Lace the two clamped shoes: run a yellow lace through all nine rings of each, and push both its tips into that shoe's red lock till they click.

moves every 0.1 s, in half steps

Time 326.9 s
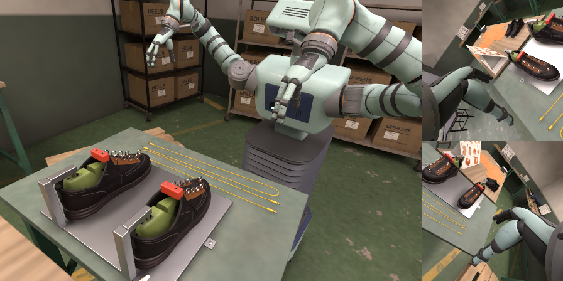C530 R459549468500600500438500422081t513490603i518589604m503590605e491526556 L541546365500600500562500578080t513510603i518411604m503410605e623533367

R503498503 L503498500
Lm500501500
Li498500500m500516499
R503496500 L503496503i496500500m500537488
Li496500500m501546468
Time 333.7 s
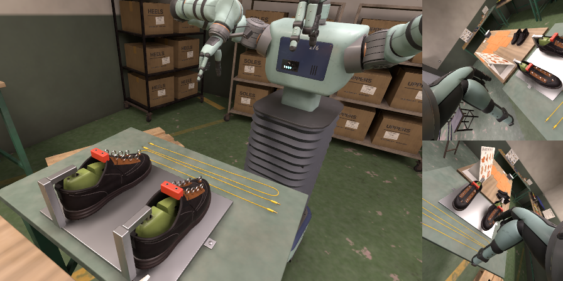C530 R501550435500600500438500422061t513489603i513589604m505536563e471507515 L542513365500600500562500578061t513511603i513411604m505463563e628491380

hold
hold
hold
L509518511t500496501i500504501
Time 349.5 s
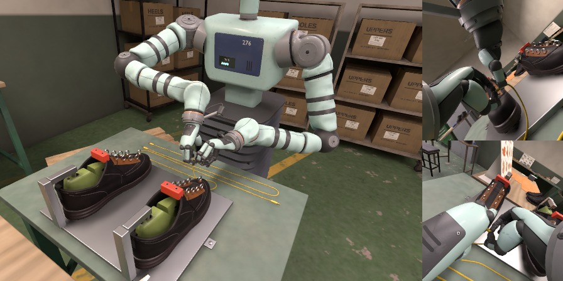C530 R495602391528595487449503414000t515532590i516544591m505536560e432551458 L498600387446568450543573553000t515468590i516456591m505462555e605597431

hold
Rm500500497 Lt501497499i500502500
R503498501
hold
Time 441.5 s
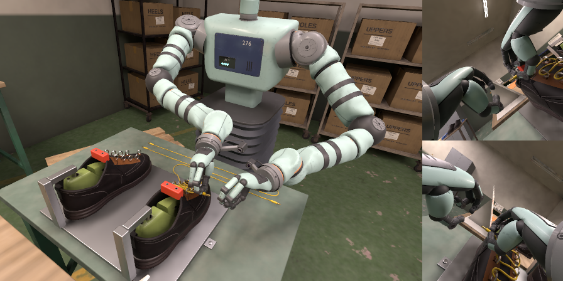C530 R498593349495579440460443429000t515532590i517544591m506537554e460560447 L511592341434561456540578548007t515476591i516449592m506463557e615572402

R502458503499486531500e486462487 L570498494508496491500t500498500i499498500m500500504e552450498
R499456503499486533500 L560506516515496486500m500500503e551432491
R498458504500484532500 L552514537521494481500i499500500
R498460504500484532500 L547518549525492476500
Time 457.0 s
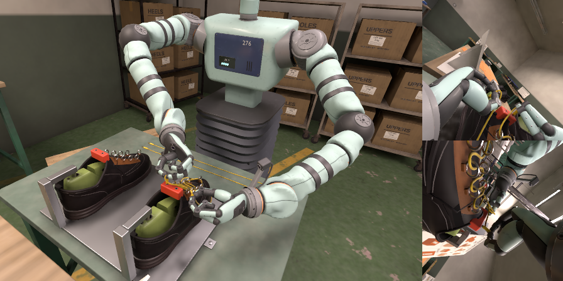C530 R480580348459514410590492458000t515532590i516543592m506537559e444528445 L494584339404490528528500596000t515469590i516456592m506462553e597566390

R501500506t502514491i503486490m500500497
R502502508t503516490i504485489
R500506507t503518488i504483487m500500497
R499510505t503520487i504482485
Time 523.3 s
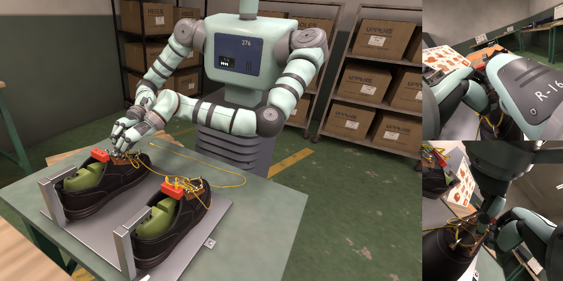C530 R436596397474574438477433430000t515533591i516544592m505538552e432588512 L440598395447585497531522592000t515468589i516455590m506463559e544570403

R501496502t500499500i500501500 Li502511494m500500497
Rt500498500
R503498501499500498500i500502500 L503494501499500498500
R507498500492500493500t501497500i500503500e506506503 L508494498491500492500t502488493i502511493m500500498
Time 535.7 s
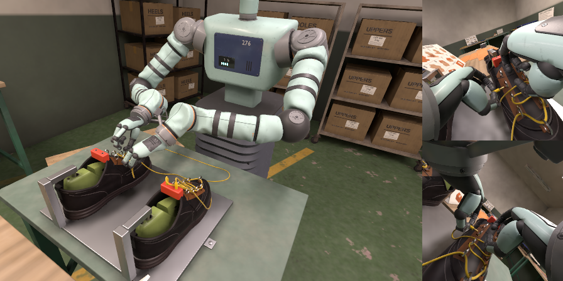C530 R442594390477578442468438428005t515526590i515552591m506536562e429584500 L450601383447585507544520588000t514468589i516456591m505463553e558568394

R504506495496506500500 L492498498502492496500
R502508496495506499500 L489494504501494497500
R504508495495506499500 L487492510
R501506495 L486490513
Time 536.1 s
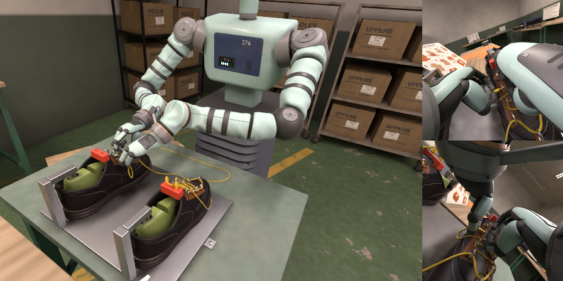C530 R442596389475576440465436432005t515526590i515552591m506536562e433587500 L447600384448586506541519589000t514468589i516456591m505463553e554567395

R501504495497502499500 L488492512
R501502497 L495494507
R499502498t500502500i500498500
R499500498t500504500i500496500
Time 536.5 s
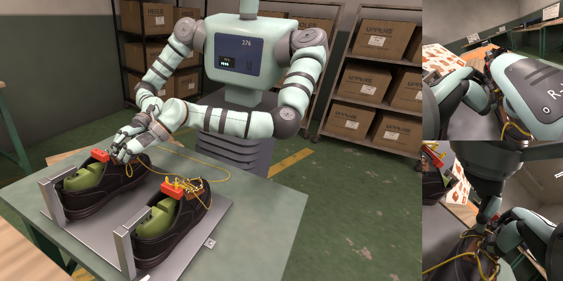C530 R442598388475576440464435433004t515527590i515551591m506536562e434588499 L445600385448586505541519589000t513468589i517456591m505463553e552567396

R502498499t500504500
Rt500503500i501496500
Rt500503500i501496500
Rt500503500i501496500
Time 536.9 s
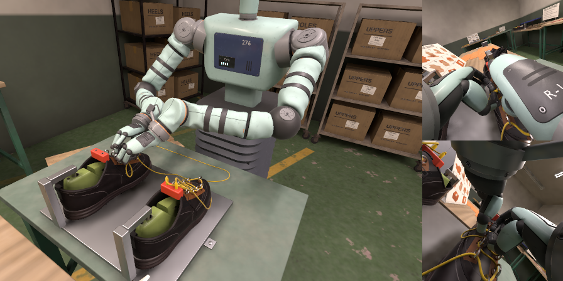C530 R442598388475576440464435433000t515531590i516547591m506536562e434588499 L445600385448586505541519589000t513468589i517456591m505463553e552567396

Rt500503500i500496500
Rt500500499i500500499
Rt500502498i500498498m500500499
Rm500500497
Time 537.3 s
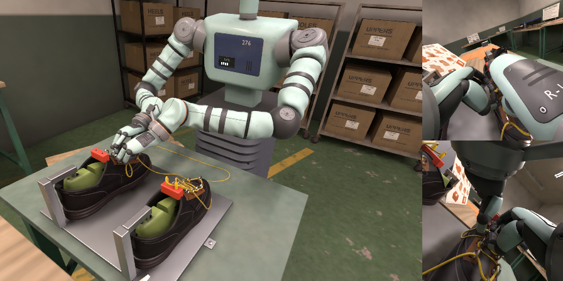C530 R442598388475576440464435433000t515532590i516545591m506537561e434588499 L445600385448586505541519589000t514468589i517456591m505463553e552567396

hold
Ri500498500m500500497
R501498502m500500497 L501498502t502493496i501506496m500500502
R499496503 L499496503t502500499i500498499m500500505
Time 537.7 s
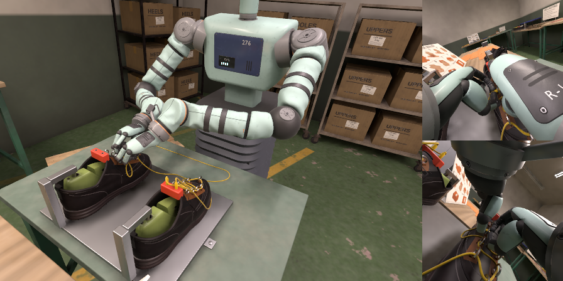C530 R442598388475576440464435433000t515532590i516545591m506537557e434588499 L445600385448586505541519589000t514468589i517456591m505463554e552567396

Rm500500498 Lt501505501i498492501m500499506
Rt500502499i500498499 Lt501505501i498492501m500500505
Lt500505501i498493501m500500504
R501496502501500502500 L503496501m500501503
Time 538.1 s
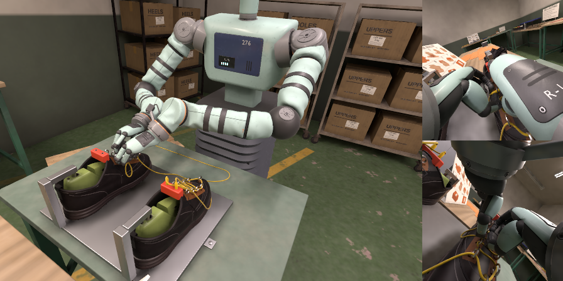C530 R442598388475576440464435433000t515532590i516544591m506537556e434587499 L445599386448586505541519589004t514473590i515449591m505463560e552567396

R497494506506502506500 L509486499498500501500
R491490512508502509500 L514474501496500505500
R486486515507498512500 L510472506493500511500t500499500i500501500
R485484514501494513500 L502476511488500516500
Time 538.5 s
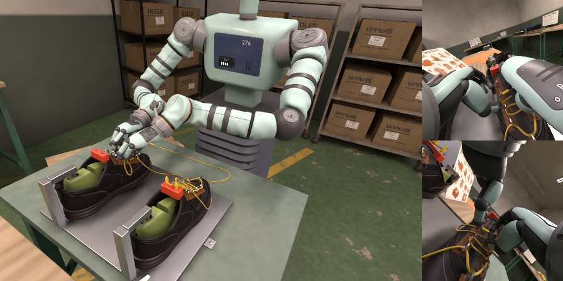C530 R439596390470577443470436429000t515532590i516544591m506537556e432586500 L447595386444583502540525588006t514474590i515447592m506463562e555567395

R482484513493488516500 L493482516484500521500
R480486514488482516500 L486486520484500523500e499520514
R482488513487480517500 L487490521485500522500
R485490511487480514500 L488492519488500519500
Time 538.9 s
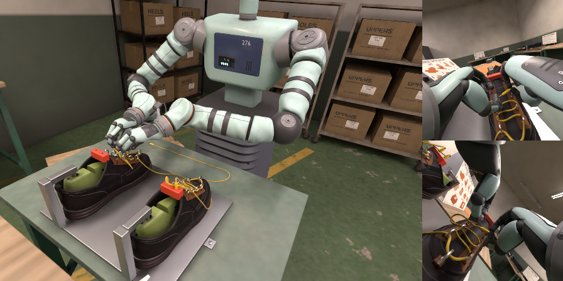C530 R435593392469569434485428432000t515532590i516544591m506537556e425582506 L444592389432573494535540585005t514473590i515447592m506463562e555572398

R492492507493488508500e480482514 L493494511
hold
hold
hold
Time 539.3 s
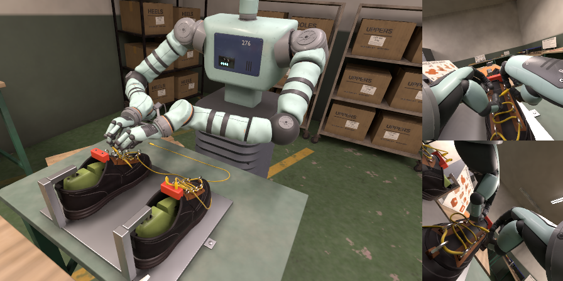C530 R434593393470566431491426433000t515532590i516544591m506537556e423579508 L442592390429570492533543584005t514473590i515447591m506463562e555574400

hold
hold
L489504504
L477512504
L479514503
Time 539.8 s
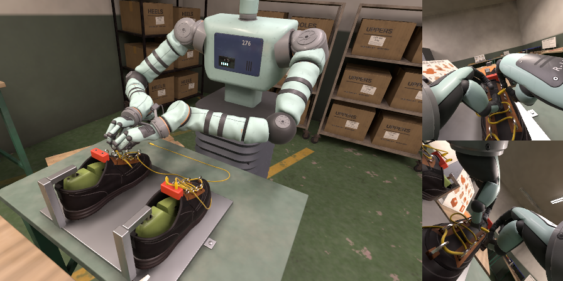C530 R434593393470566431491426433000t515532590i516544591m506537556e423579508 L439594391429570492533543584005t514473590i515447591m506463562e552574401

L485510502498500501500
hold
R503496501 L501498502t500499500i500503500
Lt500496500i500505500
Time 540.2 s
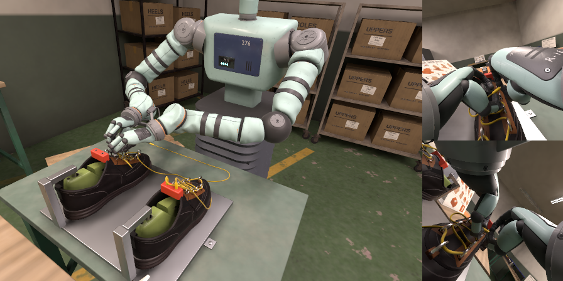C530 R434593393470566431491426433000t515532590i516544591m506537556e423579508 L437596391429570491533544583005t514473590i515448592m506463562e550574403

L501496502
Li500505500
Lt500497500i500505500
Lt500497500i500505500
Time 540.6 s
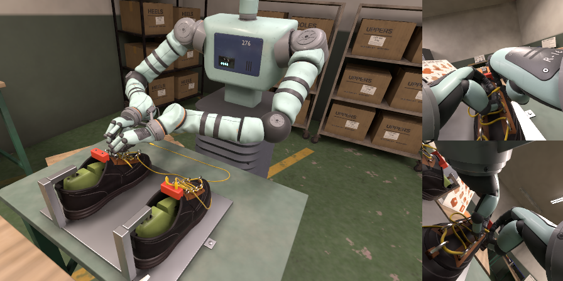C530 R434593393470566431491426433000t514532590i516544591m506537556e423579508 L437595391429570491533544583000t514470591i515453592m506463562e550574403

Lt500499499i500502499
Lt501495496i501506495m500500498
Lt502490493i503510492m500500497
Li502510493
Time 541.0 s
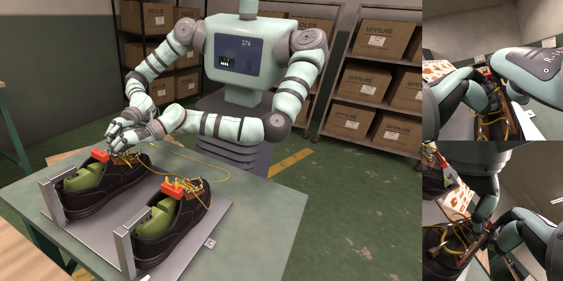C530 R434593393470566431491426433000t514532590i516544591m506537556e423579508 L437595391429570491533544583000t515469590i516455591m506463561e550574403

Rt501502500i501497498 Lt501490495m500500497
Rt500502500 Li502510494
Rt500501500i500499500 Lm500500497
R501496502t500500499i500501500 L501496502t501489495
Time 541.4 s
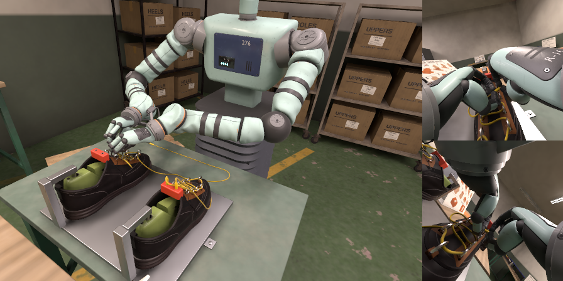C530 R434593393470566431491426433000t515532590i516544591m506537556e423579508 L437595391429570491533544584000t515468589i516455591m506463558e550574403

Rt500499499
Rt500498500i500502500 Lt502489494i502511493m500500498
R504496500494496494500t500497500i499503500 L507494500496496493500
R508496498488492484500t500495500i499507500m500500501 L511492498488492484500e487488498
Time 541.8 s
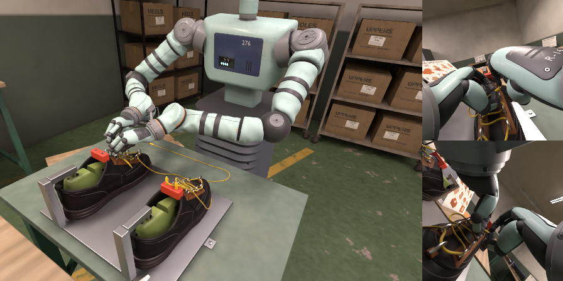C530 R434593393472565429490425435000t515530590i516546591m506537556e423580509 L437595391431571490533544583000t515468590i516455591m506463555e549574403

R505494501486490476500t500497500m500500504 L512490497482490478500m500499498
R501490509488488475500t500498501m500500505 L512490497483490475500
R496490514489488474500 L513490499483490475500
R495492512491488473500m500500503 L513490499481488476500
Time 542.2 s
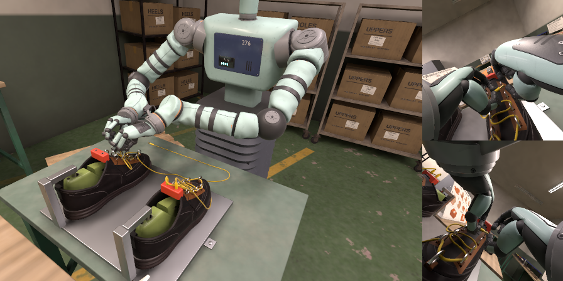C530 R434591394491562422481422440005t514527590i515552591m506536561e424581514 L440594390446580475536548580000t515468590i516455591m506462553e546572404

R494494510490486476500 L512492497481488476500
R493498511490486476500 L511494498483488475500e474490511
R492506507490486476500 L506498499483488475500
R496516500489486477500 L503504501483490475500
